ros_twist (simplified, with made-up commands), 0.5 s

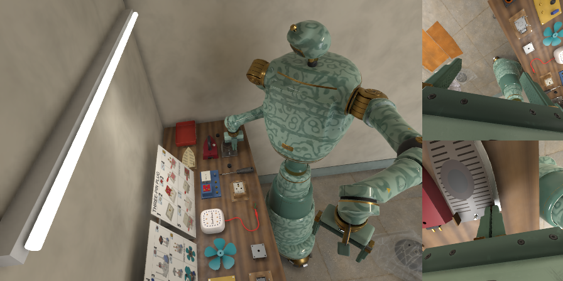R 108 -359 906, -1 0 -100, -70 72 1, 2. L 548 364 1314, 0 0 -100, 0 -100 0, 110. Base. Camera 969 378 2037, -50 -54 -68, -66 74 -11

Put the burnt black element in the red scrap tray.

right_twist: {linear: {x: 0.001, y: 0.001, z: 0.037}, angular: {x: 0.00, y: 0.00, z: 0.00}}
right_gripper: {position: 0.000}
left_twist: {linear: {x: 0.000, y: 0.000, z: 0.000}, angular: {x: 0.00, y: 0.00, z: 0.00}}
left_gripper: {position: 0.110}
cmd_vel: {linear: {x: 0.000, y: 0.000}, angular: {z: 0.000}}
